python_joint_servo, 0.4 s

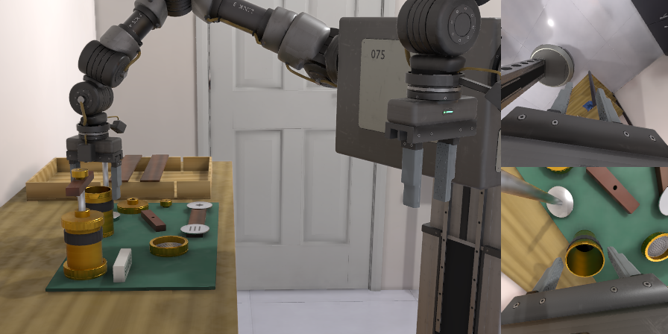R joints -52 137 8 92 -35 25 -89, 502 -534 104, 0 0 -100, -65 76 0, 83. L joints 138 42 -118 139 -68 27 92, 371 270 265, 0 0 -100, 100 -3 0, 43. Torso joints 769. Base. Camera 1001 803 483, -55 -81 -23, -83 56 0
right.servo_j([-0.904, 2.386, 0.132, 1.612, -0.617, 0.433, -1.557])
right.gripper.move(0.083)
left.servo_j([2.406, 0.726, -2.060, 2.427, -1.182, 0.468, 1.609])
left.gripper.move(0.043)
torso.move(0.769)
base.move(0.000, 0.000, 0.000)

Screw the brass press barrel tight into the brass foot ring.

right.servo_j([-0.915, 2.386, 0.136, 1.608, -0.611, 0.429, -1.556])
left.servo_j([2.405, 0.725, -2.060, 2.426, -1.181, 0.469, 1.609])
